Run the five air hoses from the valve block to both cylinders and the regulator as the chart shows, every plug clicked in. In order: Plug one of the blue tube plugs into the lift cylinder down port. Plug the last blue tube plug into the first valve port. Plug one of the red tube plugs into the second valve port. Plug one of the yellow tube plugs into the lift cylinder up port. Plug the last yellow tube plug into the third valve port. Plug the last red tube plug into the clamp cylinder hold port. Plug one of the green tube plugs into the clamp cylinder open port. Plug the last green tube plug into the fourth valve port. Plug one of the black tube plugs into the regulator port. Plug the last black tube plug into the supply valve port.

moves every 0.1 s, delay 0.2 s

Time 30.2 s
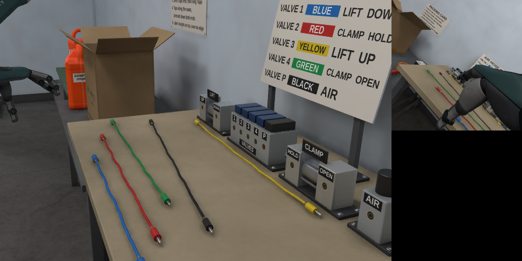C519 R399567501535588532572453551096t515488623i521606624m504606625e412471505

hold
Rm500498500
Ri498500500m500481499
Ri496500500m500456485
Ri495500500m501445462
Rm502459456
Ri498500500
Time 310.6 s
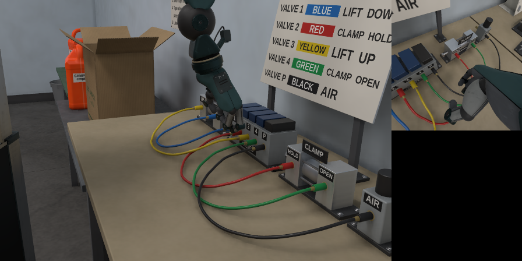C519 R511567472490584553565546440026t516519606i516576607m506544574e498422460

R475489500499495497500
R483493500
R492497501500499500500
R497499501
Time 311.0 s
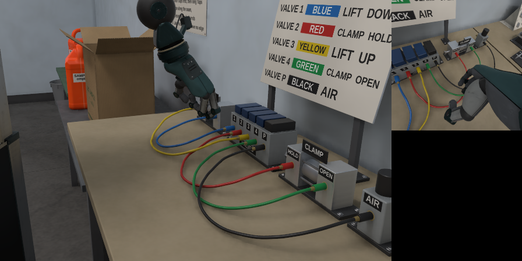C519 R498562471491586551575540447026t516519606i516576607m506544574e497420461

hold
hold
hold
hold
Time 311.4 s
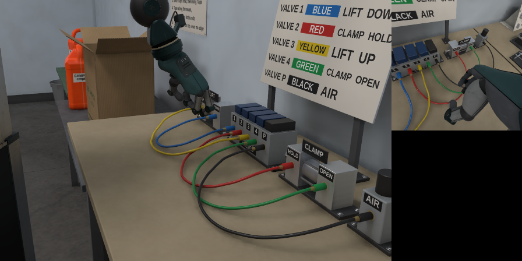C519 R497561471490586551575540447026t516519606i516576607m506544574e497420461

hold
hold
hold
hold
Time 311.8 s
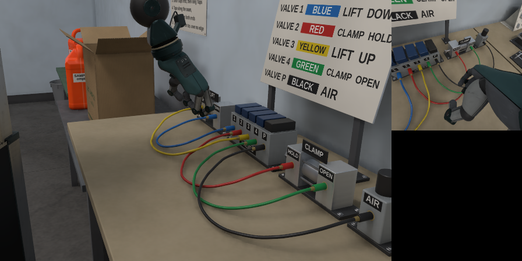C519 R497561471490586551575540447026t516519606i516576607m506544574e497420462

hold
hold
hold
hold
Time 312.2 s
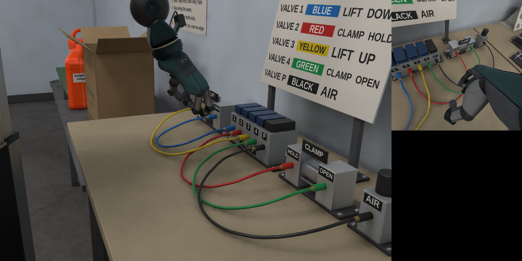C519 R497561471490586551575540447026t516519606i516576607m506544574e497420462

done
